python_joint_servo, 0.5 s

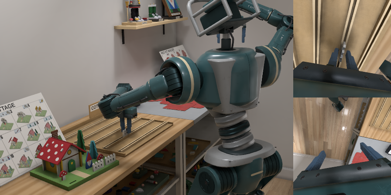R joints 149 59 -112 98 -57 115 -105, 361 -328 1257, 1 0 -100, 58 82 0, 110. L joints 60 35 -67 82 -115 91 -19, 520 203 847, 0 -1 -100, -87 -49 0, 25. Torso joints 407. Base. Camera -1140 1046 1510, 83 -49 -26, -51 -86 -3
right.servo_j([2.599, 1.037, -1.953, 1.706, -0.995, 2.012, -1.829])
right.gripper.move(0.110)
left.servo_j([1.047, 0.606, -1.164, 1.427, -2.001, 1.586, -0.335])
left.gripper.move(0.025)
torso.move(0.407)
base.move(0.000, 0.000, 0.000)

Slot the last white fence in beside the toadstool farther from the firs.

left.servo_j([1.044, 0.605, -1.166, 1.425, -2.003, 1.580, -0.335])
left.gripper.move(0.000)
